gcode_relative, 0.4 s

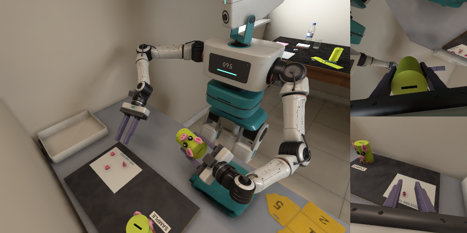R 637 -196 151, 80 26 -54, 29 -96 -3, 36. L 476 66 192, -25 -96 -14, 83 -14 -55, 69. Base. Camera 848 382 715, -54 -57 -62, -70 71 -5

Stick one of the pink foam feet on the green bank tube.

T1 G91 G1 X15.8 Y-66.1 Z-61.4 A-1.3 B1.0 C-11.3 S36.5
T2 G91 G1 X0.0 Y0.0 Z0.0 A0.0 B0.0 C0.0 S65.0
